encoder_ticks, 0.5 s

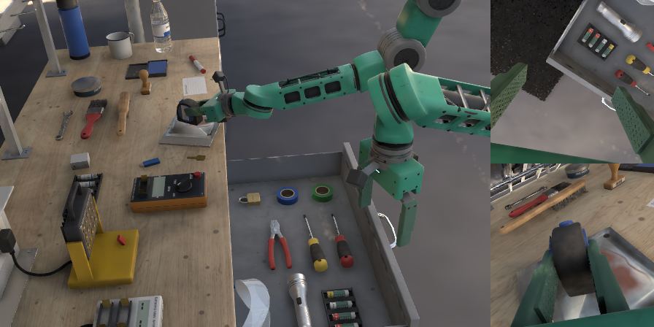R joints 21 -30 39 69 96 38 73, 455 -544 220, 56 -77 -31, -81 -59 0, 32. L joints -4 -54 82 84 121 146 125, 341 215 345, 0 0 -100, 0 -100 0, 104. Torso joints 465. Base. Camera 823 802 991, -30 -76 -58, -91 40 -6
2287,1704,2496,2838,3145,2477,2876,32,2007,1433,2984,3001,3427,3713,3467,104,465,0,0,2048

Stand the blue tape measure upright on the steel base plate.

2284,1734,2460,2817,3101,2471,2930,0,2007,1433,2984,3001,3427,3713,3468,104,465,0,0,2048
